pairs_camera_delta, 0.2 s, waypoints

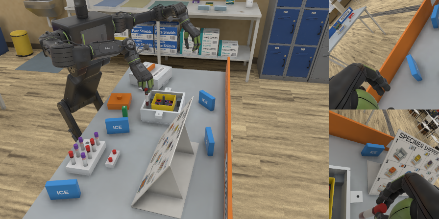R -90 -96 1279, 0 81 59, 70 42 -58, 10, tips 15 33 124, 24 59 125, 7 58 126, -10 43 56, -22 41 51. L 153 -358 1523, 1 82 57, -77 -36 53, 30, tips 15 -24 125, 23 -69 126, 6 -69 125, -10 -40 66, -22 -39 59. Base. Camera 865, -1 -82 -57

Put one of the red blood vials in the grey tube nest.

R: position x=+47 y=-19 z=+21 rotation rx=+0.0 ry=-1.7 rz=-1.1 grip=-10 thumb thumb_x=+1 thumb_y=+11 thumb_z=-3 index index_x=-1 index_y=-5 index_z=-2 middle middle_x=+0 middle_y=-6 middle_z=-2 ring ring_x=+0 ring_y=+0 ring_z=+0 little little_x=+1 little_y=-1 little_z=+1 | L: position x=+0 y=+0 z=+0 grip=+1 thumb thumb_x=+0 thumb_y=+0 thumb_z=+0 middle middle_x=+0 middle_y=+0 middle_z=+0 little little_x=+0 little_y=+0 little_z=+0 | base forward=+0 left=+0 turn_left=+0.0
